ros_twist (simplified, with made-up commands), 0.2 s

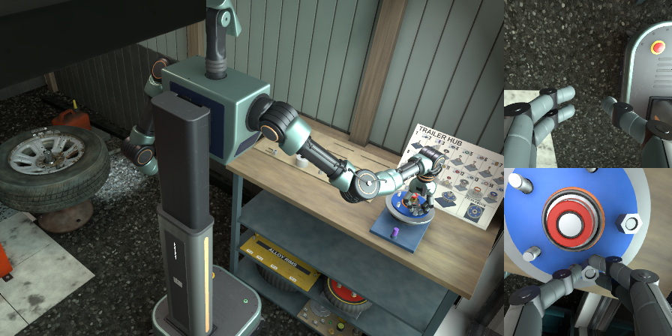R 464 -639 981, 4 -7 -100, 39 -92 8, 9, tips 0 -14 146, 12 9 147, -12 15 146. L 105 331 593, -2 12 -99, -8 -99 -12, 30, tips 0 24 145, 12 -23 147, -12 -23 147. Base. Camera -843 -798 2028, 64 45 -62, 61 -79 6

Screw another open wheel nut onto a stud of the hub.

right_twist: {linear: {x: 0.000, y: 0.000, z: 0.000}, angular: {x: 0.00, y: 0.00, z: 0.00}}
right_gripper: {position: 0.011}
right_thumb: {thumb_x: 0.000, thumb_y: -0.042, thumb_z: 0.013}
right_index: {index_x: 0.000, index_y: 0.026, index_z: 0.006}
right_middle: {middle_x: 0.000, middle_y: 0.025, middle_z: 0.005}
left_twist: {linear: {x: 0.000, y: 0.000, z: 0.000}, angular: {x: 0.00, y: 0.00, z: 0.00}}
left_gripper: {position: 0.030}
left_thumb: {thumb_x: 0.000, thumb_y: 0.000, thumb_z: 0.000}
left_index: {index_x: 0.000, index_y: 0.000, index_z: 0.000}
left_middle: {middle_x: 0.000, middle_y: 0.000, middle_z: 0.000}
cmd_vel: {linear: {x: 0.000, y: 0.000}, angular: {z: 0.00}}
